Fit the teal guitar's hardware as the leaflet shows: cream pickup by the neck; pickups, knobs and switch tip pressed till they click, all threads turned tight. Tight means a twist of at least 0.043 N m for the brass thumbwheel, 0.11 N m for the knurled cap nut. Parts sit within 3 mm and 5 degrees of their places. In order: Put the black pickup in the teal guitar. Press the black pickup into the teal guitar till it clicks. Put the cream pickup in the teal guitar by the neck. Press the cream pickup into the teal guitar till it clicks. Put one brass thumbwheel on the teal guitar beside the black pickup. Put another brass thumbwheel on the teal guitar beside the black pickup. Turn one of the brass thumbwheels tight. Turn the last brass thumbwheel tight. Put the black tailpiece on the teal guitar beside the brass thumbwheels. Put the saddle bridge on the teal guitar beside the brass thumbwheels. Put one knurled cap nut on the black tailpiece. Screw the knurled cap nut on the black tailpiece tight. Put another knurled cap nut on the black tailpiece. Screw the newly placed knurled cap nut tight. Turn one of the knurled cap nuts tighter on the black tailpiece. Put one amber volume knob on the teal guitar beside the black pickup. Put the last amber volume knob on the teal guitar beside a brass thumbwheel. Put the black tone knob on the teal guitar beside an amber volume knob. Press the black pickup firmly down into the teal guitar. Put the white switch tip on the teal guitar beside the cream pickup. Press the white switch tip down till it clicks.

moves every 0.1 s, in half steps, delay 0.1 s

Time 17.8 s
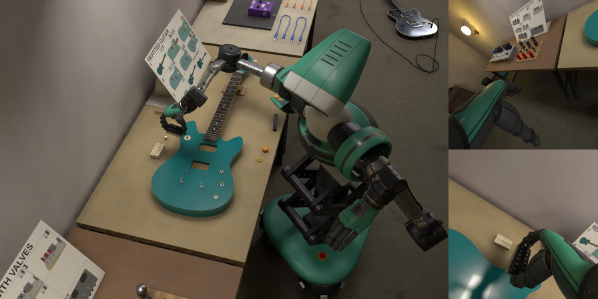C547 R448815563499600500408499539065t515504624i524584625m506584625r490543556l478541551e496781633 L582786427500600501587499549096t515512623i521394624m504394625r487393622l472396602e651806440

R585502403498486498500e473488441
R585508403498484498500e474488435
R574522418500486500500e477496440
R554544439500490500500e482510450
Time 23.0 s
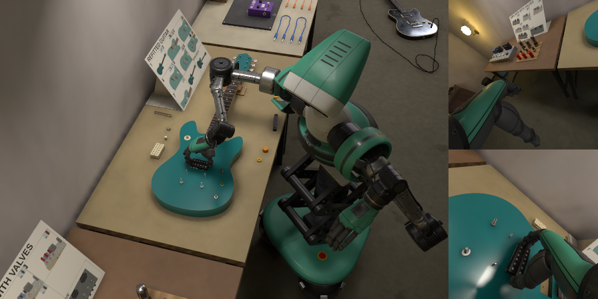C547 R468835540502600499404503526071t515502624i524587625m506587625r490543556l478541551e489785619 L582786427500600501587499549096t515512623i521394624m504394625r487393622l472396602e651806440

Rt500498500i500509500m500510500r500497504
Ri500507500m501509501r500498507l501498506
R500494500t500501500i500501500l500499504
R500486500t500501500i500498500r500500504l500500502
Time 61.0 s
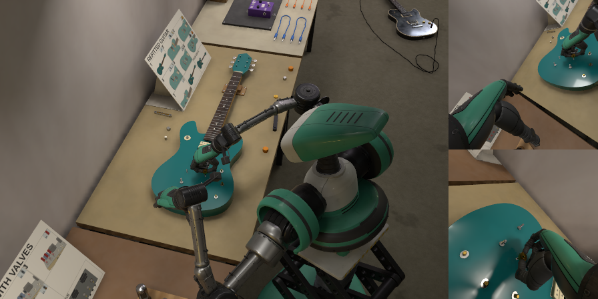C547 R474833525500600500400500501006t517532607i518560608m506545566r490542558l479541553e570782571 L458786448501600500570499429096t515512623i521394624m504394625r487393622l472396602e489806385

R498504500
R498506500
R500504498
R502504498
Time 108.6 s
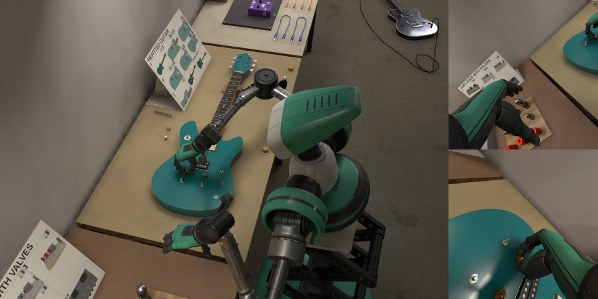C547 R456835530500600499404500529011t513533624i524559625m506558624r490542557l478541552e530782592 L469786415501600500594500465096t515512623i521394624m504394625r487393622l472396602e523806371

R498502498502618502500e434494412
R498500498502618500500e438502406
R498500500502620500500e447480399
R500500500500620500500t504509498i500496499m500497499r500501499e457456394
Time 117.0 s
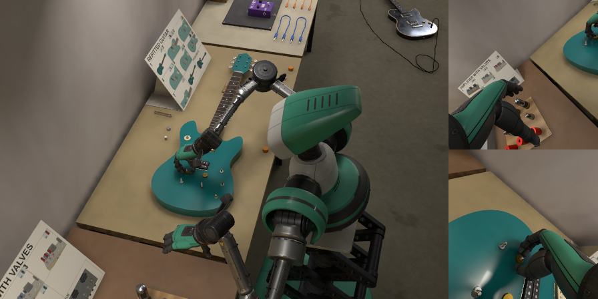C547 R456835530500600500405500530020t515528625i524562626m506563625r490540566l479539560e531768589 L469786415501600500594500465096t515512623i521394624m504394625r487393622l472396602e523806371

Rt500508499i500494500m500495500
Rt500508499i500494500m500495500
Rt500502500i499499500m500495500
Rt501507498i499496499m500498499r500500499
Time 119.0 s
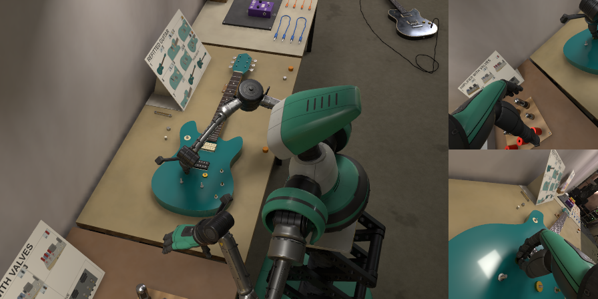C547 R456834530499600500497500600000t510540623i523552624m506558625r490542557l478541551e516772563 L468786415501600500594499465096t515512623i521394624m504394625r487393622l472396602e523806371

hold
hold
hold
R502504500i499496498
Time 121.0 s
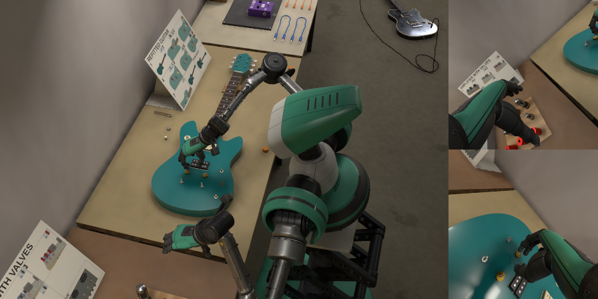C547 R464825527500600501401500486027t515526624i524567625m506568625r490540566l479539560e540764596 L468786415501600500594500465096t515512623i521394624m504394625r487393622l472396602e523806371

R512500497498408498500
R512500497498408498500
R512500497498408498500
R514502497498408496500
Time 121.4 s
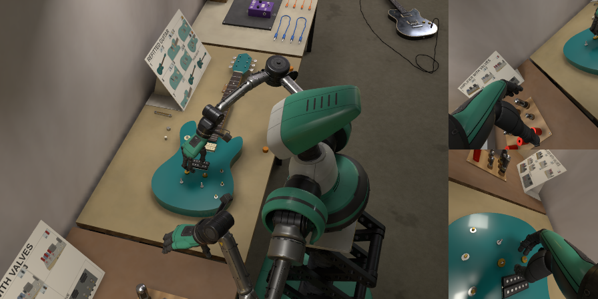C547 R467825527499600501429500429027t515526624i524567625m506568625r490540566l479539560e544772602 L468786415501600500594500465096t515512623i521394624m504394625r487393622l472396602e523806371

R514502495498408496500e467542483
R515502493498408496500e458534472
R515500493498408496500e453526464
R515502493500406496500e446522453
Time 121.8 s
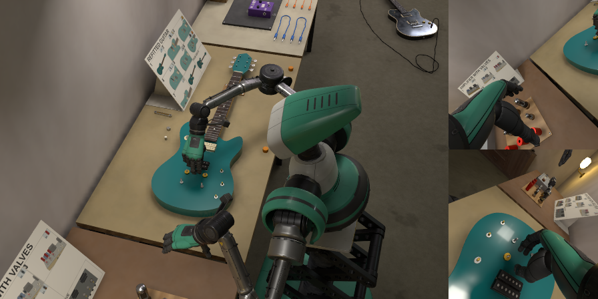C547 R470825526499600500493500400027t515526624i524567625m506568625r490540566l479539560e536782598 L468786415501600500594499465096t515512623i521394624m504394625r487393622l472396602e523806371

R514500495500406498500e443514445
R515500493500406496500e445510439
R515500493500410496500e449504437
R514504495502418496500
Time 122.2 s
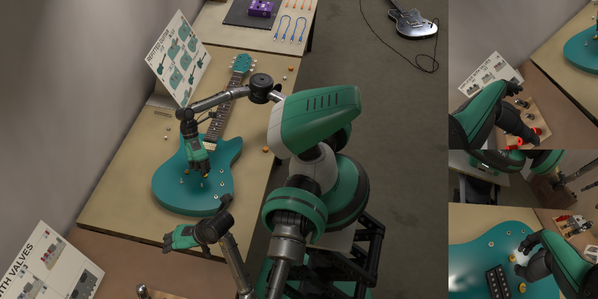C547 R472825525499600499554500416027t515526624i524567625m506568625r490540566l479539560e526784587 L468786415501600500594499465096t515512623i521394624m504394625r487393622l472396602e523806371

R512508497502432498500
R508518499502454498500
R504524498502476498500
R502518500
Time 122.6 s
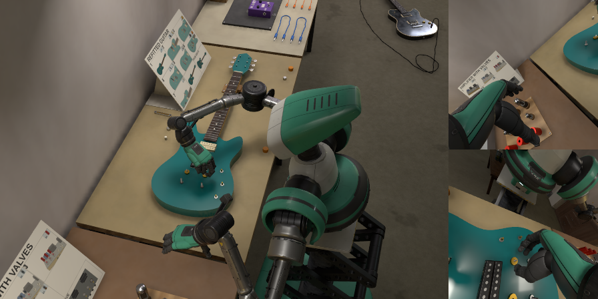C547 R474828525500600500580500439027t515526624i524567625m506568625r490540566l479539560e521786580 L468786415501600500594500465096t515512623i521394624m504394625r487393622l472396602e523806371

R500508500
R500502500
R502502500500500500500
R502500500
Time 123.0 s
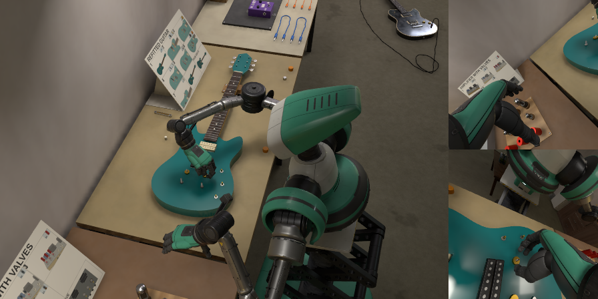C547 R474829524500600500580500440027t515526624i524567625m506568625r490540566l479539560e521786579 L468786415501600500594500465096t515512623i521394624m504394625r487393622l472396602e523806371

hold
hold
R500506500500502500500
R500514500
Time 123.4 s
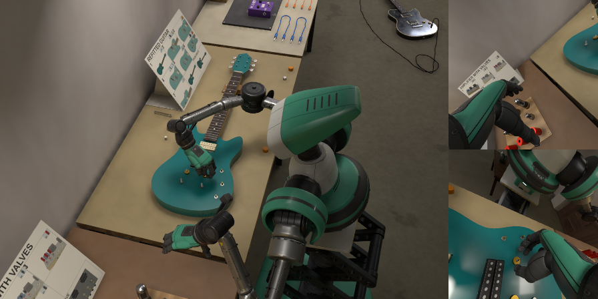C547 R474830525500600500580500440027t515526624i524567625m506568625r490540566l479539560e521787580 L468786415501600500594499465096t515512623i521394624m504394625r487393622l472396602e523806371

R500518502500504500500
R500518502
R500518502500504500500
R500516500t500503500i500497500m500497500e502502502
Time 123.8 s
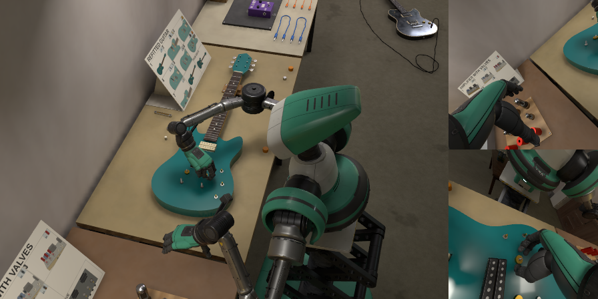C547 R474834525500600500578500438027t515526624i524567625m506568625r490540566l479539560e521789580 L468786415501600500594499465096t515512623i521394624m504394625r487393622l472396602e523806371

R500510500500500500500t500509500i500495500m500495500e500498500
Rt500505500i500495500
R500504502500496500500t500505500i500494500m500495500
R500506502500496500500t500500499i499494500m500495500
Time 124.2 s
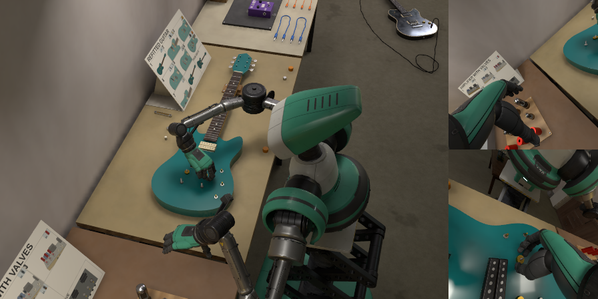C547 R474834525500600500578500438020t515530625i524565626m506563625r490540566l479539560e521788580 L469786415501600500594500465096t515512623i521394624m504394625r487393622l472396602e523806371

Rt500502499i499497499m500499500
R500506502502510500500t500507498i499496498m500499499r500500499l500500499
R498506502502550502500t500511497i499494498m500498498r500500497l500500497
R498506502502594502500t501512497m500497498l501500497e552502573
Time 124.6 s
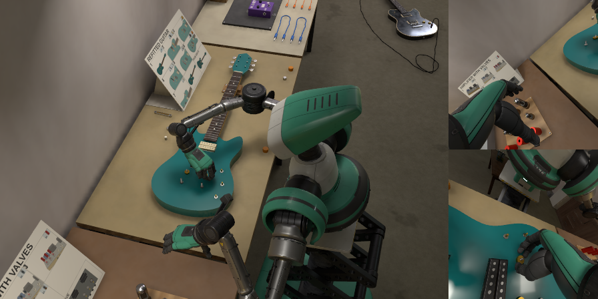C547 R474834525500600500576500435017t515530624i524564625m506560625r490540566l479539559e521788580 L469786415501600500594500465096t515512623i521394624m504394625r487393622l472396602e523806371

R500506502500618504500r500500497
R500506502500624504500r500500497l501501497e581488588
R500506500498624504500m500497499
R498504500498622504500m500496499r500500497l500500498e573464559
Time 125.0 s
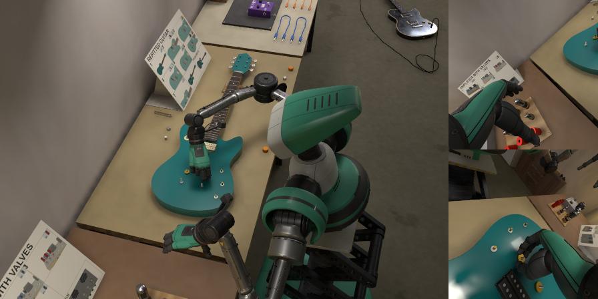C547 R474834525500600501497501400011t514534624i524558624m506560624r490540561l479540555e537786599 L469786415501600500594500465096t515512623i521394624m504394625r487393622l472396602e523806371

R498504502498610504500r500500497l500500498e559448539
R498504502498598502500
R498504502498592502500r500501497l500501498
R498502502500590502500e512448497
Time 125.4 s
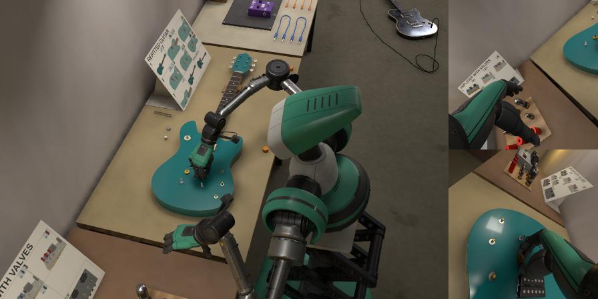C547 R474834525500600500433500426011t514534624i524559625m506560624r490540558l479540552e546777604 L469786415501600500594500465096t515512623i521394624m504394625r487393622l472396602e523806371

R498502502500588502500e497450486
R498502500500590502500
R498502500500600502500r500501499l500501499e465468465
R498500500502610502500
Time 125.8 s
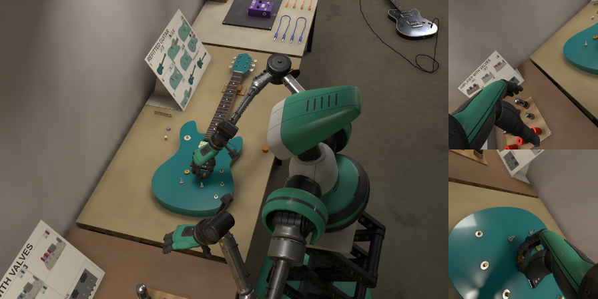C547 R474835525501600499402501479011t514534624i524559625m506559624r490541557l478541551e543769600 L469786415501600500594500465096t515512623i521394624m504394625r487393622l472396602e523806371

R496500500502618504500
R496500500502624504500r499502499e421484417
R498500500500626502500
R498498500502626502500e428498403
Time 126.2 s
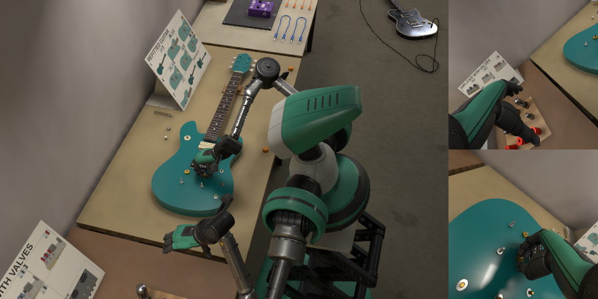C547 R474835525500600499419501558011t514533624i523559625m506559624r490543556l478542551e529765586 L469786415501600500594500465096t515512623i521394624m504394625r487393622l472396602e523806371

R498498500502626502500
R498500500502626500500e450504409
R500500502500626500500e466476407
R500498502502618500500e480464414
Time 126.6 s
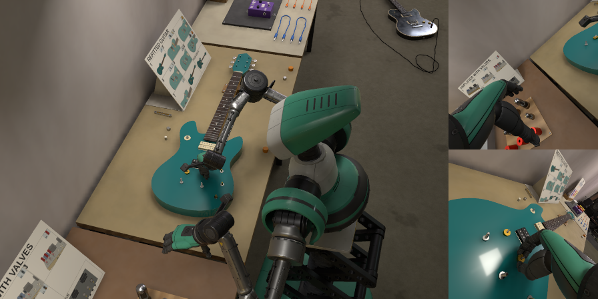C547 R474835525500600499491501600011t513533624i523559625m506559624r490543556l478542551e519765568 L468786415500600500594500465096t515512623i521394624m504394625r487393622l472396602e523806371

R500498502502578500500
R500498502502534500500
hold
hold
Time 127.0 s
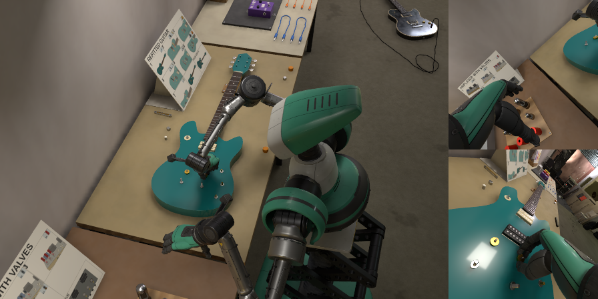C547 R474835525500600500526500597012t514533624i523560625m506559624r490543556l478542551e518763561 L468786415501600500594499465096t515512623i521394624m504394625r487393622l472396602e523806371

hold
R500498502500498500500t501505499i500499500m500498499
R500498502500496500500t500499500i500499500m500499500
R500498502500492500500i500501500m500501500
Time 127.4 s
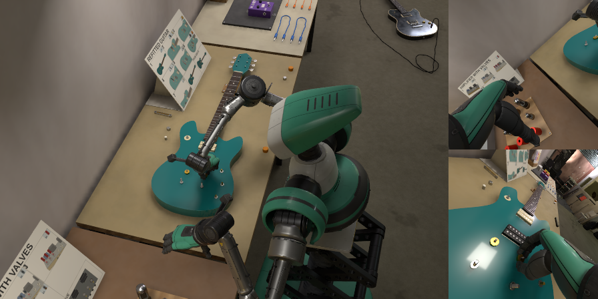C547 R474835525500600500525500597012t514533624i524560625m506560625r490543556l478542551e518763561 L468786415501600500594499465096t515512623i521394624m504394625r487393622l472396602e523806371

R500498502500484500500t500499500i500502500m500502500e506488503
R500500500500448498500t500499500i500503500m500503500
R500500500500408498500t500498500i500504500m500503500
R502500500500382498500t500495500i500505500m500505500r500498504l500499503e537468560
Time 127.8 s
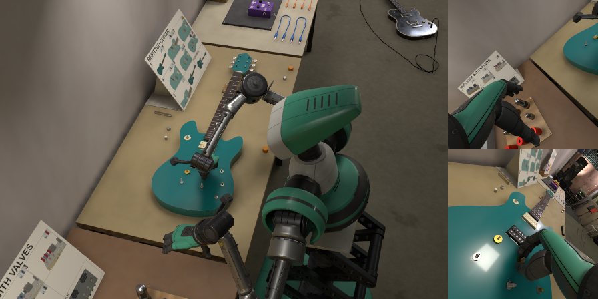C547 R474835525500600500501500600016t515531624i524562625m506562625r490543556l478542551e519761563 L468786415501600500594499465096t515512623i521394624m504394625r487393622l472396602e523806371

R502500500500376498500t500494500i500504500m500505500r500499504
R502500500500376498500t500494500i500503500m500504501r500498507l501498506e553478579
R502502500500378498500t500497500r500500504l501499504
R502502500500378498500r500500503l500500503e566504592
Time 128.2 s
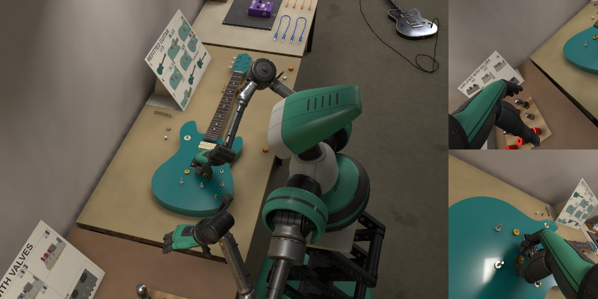C547 R474835525500600500426500567027t515525624i524567625m506567625r490541562l478540556e527756576 L468786415501600500594500465096t515512623i521394624m504394625r487393622l472396602e523806371

R502502500500378498500t499500500r500500502l500500502
R502502502500380500500t498500501r500499503l501499503e569524582
R504504502500384500500t499503500i500499500m500498499l501499502e561518562
R504504502500398500500t500507499i500497500m500496499r500500499l501500499
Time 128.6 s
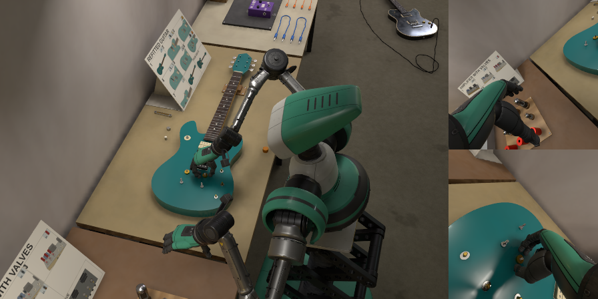C547 R474835524500600501402500481025t517527624i523567625m506567625r490540565l479539559e543758596 L469786415501600500594500465096t515512623i521394624m504394625r487393622l472396602e523806371

R500504504498412498500t497499500i500501500m500501500r500500501l500501500
R498504504498420498500
R500506500498420498500t499496501l500500501e499574528
R502506496498418498500e488608527
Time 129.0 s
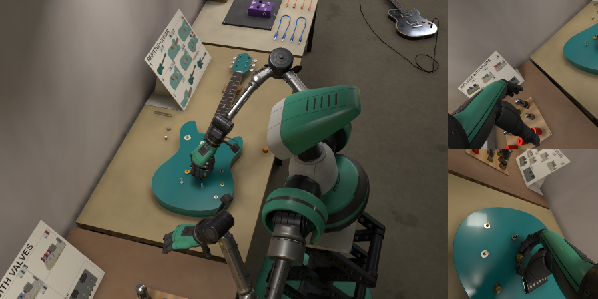C547 R474834525499600501428500431027t515527624i523568625m506568625r490540566l479539559e546766601 L468786415501600500594500465096t515512623i521394624m504394625r487393622l472396602e523806371

R504506496498416498500i501500501e475620512
R502508500500404496500e463608491
R502508500500390496500e443578465
R504510498501378494500i501499500e429548443
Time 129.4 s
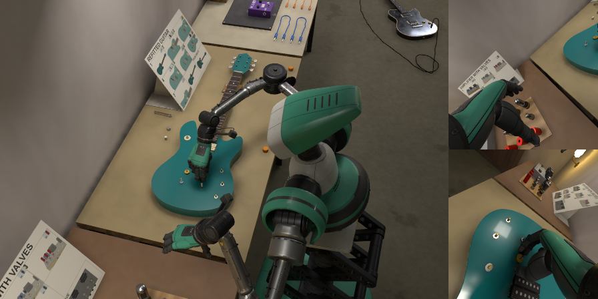C547 R473834525499600501475500403028t515526625i523569626m506568625r490540566l479539560e543782603 L468786415501600500594500465096t515512623i521394624m504394625r487393622l472396602e523806371

R506510499500376496500t500502500i501498500m500499500e422526429
R506508501502374496500t500506500i501494500m500494500e421514415
R506508503502376496500m500490500e426504407
R504508502502408496500t500505500i500494500m500495500
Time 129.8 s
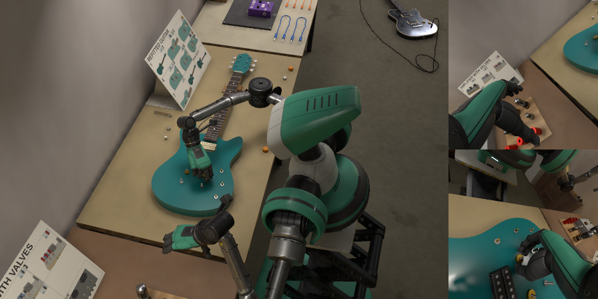C547 R474834524499600500556500417021t515529625i524566626m506564625r490540566l479539560e528789590 L468786415501600500594500465096t515512623i521394624m504394625r487393622l472396602e523806371

R502508502502452496500t500500499i500494500m500495500
R500506502502484498500t499502500i500499500m500499500
R500508502502494500500t499507498i500497499m500498499r500500499l500500499
R500508504502530500500t500512497i500496498m500497498r500500497l501500497
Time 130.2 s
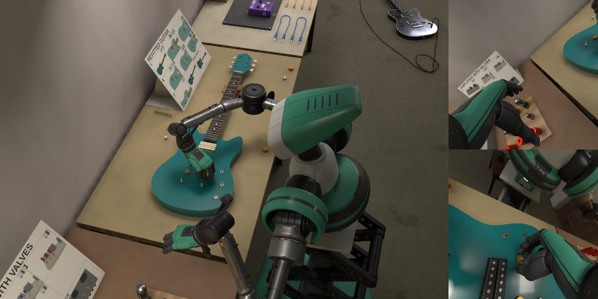C547 R474834524500600500579500439017t516529625i523562626m506559625r490540566l479539560e521789580 L469786415501600500594500465096t515512623i521394624m504394625r487393622l472396602e523806371

R500508502502578500500e543504562
R500508504500614502500t500511497i499494499m500496499r500500497l501501497e566502588
R502508502500626502500t503510497i499496499r500500497e578494591
R502506502498626502500t505509498i499499500m500495498r500500497l500500498e583488582
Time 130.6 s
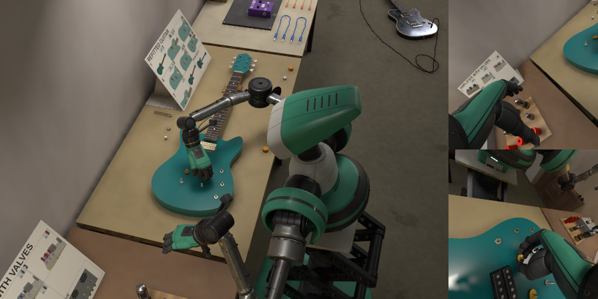C547 R474834525499600501536501407011t513533624i524559625m506559625r490540563l479540556e528789589 L468786415501600500594499465096t515512623i521394624m504394625r487393622l472396602e523806371

R500506502498624502500m500496499r500500497l500500498
R500506502498616502500e562466546
R500506500498604502500m499494498r500501497l500501498
R500506500498596502500
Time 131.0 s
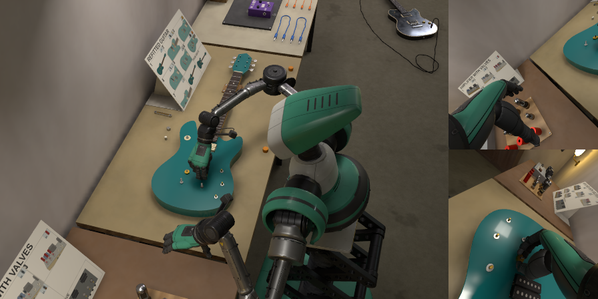C547 R474834525500600501450501414011t515533624i524559625m506558625r490540559l479540553e544782604 L469786415501600500594500465096t515512623i521394624m504394625r487393622l472396602e523806371

R500506500498594502500
R500504500498594502500t504509498i499498500r500501498l500501498
R500504500500598502500
R500504498500606502500
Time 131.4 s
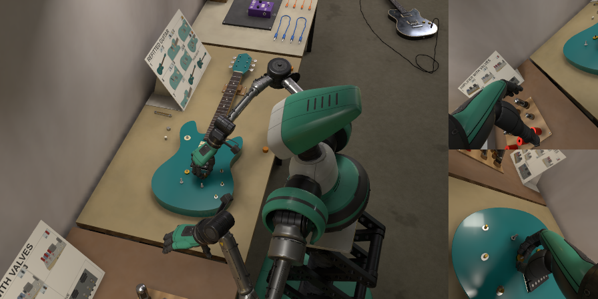C547 R474834525500600500408500461011t515533624i523560625m506557625r490542557l478542551e545776604 L469786415501600500594500465096t515512623i521394624m504394625r487393622l472396602e523806371

R498504498500614502500r499502499
R498502498498620502500e426484433
R498502498500624502500
R498502498500626502500e418492406
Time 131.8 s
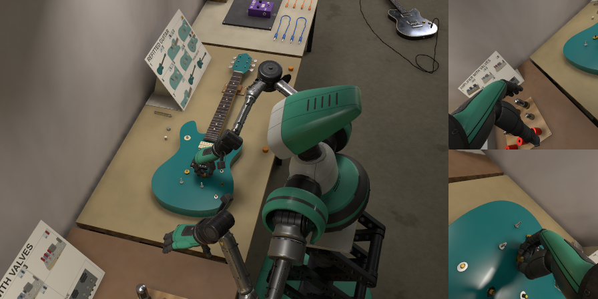C547 R474835525500600499404500528011t515533624i523560625m506557625r490543556l478542551e537774597 L469786415500600500594500465096t515512623i521394624m504394625r487393622l472396602e523806371

R498502498502628502500e425488399
R498502498502628502500e439464392
R498502498502628500500e456446390
R498502500502626500500t506509497e471444397
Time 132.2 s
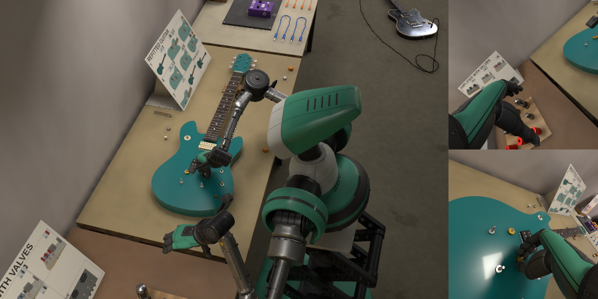C547 R474835525500600499470501595011t514533624i523560625m506557625r489543556l478542551e521767573 L469786415500600500594500465096t515512623i521394624m504394625r487393622l472396602e523806371

R498500502502620502500e480456410
R498500502502580502500
hold
R498500502500508500500
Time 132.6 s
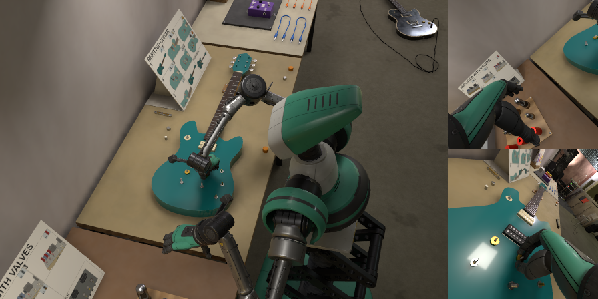C547 R474835525500600500524500597011t517533624i523560625m506557625r489543556l478542551e518762562 L468786415501600500594499465096t515512623i521394624m504394625r487393622l472396602e523806371

hold
hold
R498500502500498500500t501504499i500498499m500498499
Rt500499500i500499500m500499500
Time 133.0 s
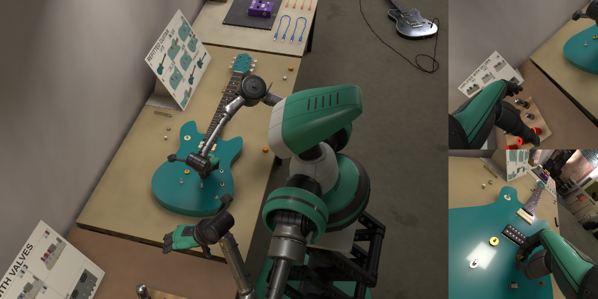C547 R474835525500600500525500597011t517533624i523560625m506557625r489543556l478542551e518763561 L468786415501600500594500465096t515512623i521394624m504394625r487393622l472396602e523806371

R498500502500494500500i500501500m500501500
R498500502500484500500t500499500i500502500m500502500
R498500500500448500500t500498500i500503500m500503500e515478517
R498500500500408500500t500497500i500504500m500503500
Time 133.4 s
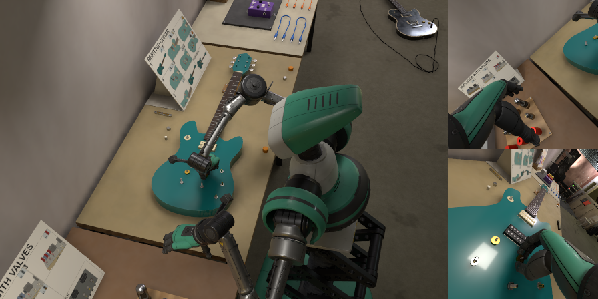C547 R474835525500600500517500599014t516531624i523561625m505559625r489543556l478542551e518762562 L468786415501600500594500465096t515512623i521394624m504394625r487393622l472396602e523806371

R500500500500384498500t500493500i500506500m500509500r500498504l500499503
R500500500500378498500t498492500i500504500m501510500r500499503e544472568
R502500500500378498500t498493500m501508500r500498507l501498506
R502500500500378498500t498498500m501505500r500500504e560490588
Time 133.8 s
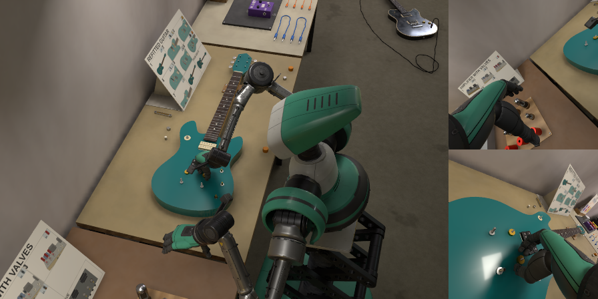C547 R474835525500600500433500575030t516524624i523567625m506569625r490541560l478540555e527755576 L468786415501600500594500465096t515512623i521394624m504394625r487393622l472396602e523806371

R502502502500378498500t499501500m500499500r500500504l500500503
R502502502500378500500m500499500r500499504l500500503e570516591
R502504502500382498500t500506499i500497499m500498499r500499502l501500501
R502504500500386498500t501510498i500495499m500496499r500500497l501500498e559518561
